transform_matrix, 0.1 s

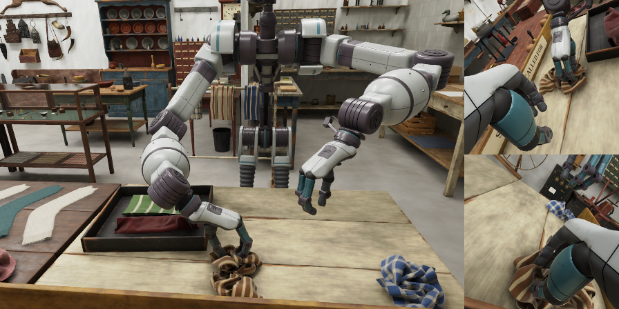R 797 -82 839, 0 17 -98, 3 98 17, 30, tips 21 33 153, 30 83 155, 6 83 154. L 762 142 985, 1 0 -100, -65 76 0, 30, tips 21 -33 153, 30 -83 154, 6 -83 155. Base. Camera 1499 11 1402, -93 -11 -36, -11 99 -2
right matrix: -1.000 0.029 0.001 0.797 0.028 0.984 0.174 -0.082 0.004 0.174 -0.985 0.839; gripper: 0.030; thumb: 0.021 0.033 0.153; index: 0.030 0.083 0.155; middle: 0.006 0.083 0.154
left matrix: -0.763 -0.646 0.009 0.762 -0.646 0.763 0.002 0.142 -0.008 -0.004 -1.000 0.985; gripper: 0.030; thumb: 0.021 -0.033 0.153; index: 0.030 -0.083 0.154; middle: 0.006 -0.083 0.155
base: 0.000 0.000 0.000

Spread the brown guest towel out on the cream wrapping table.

right gripper: 0.021; thumb: 0.021 0.038 0.153; index: 0.030 0.078 0.155; middle: 0.006 0.078 0.154
left matrix: -0.763 -0.646 0.009 0.763 -0.647 0.763 0.002 0.141 -0.008 -0.004 -1.000 0.984
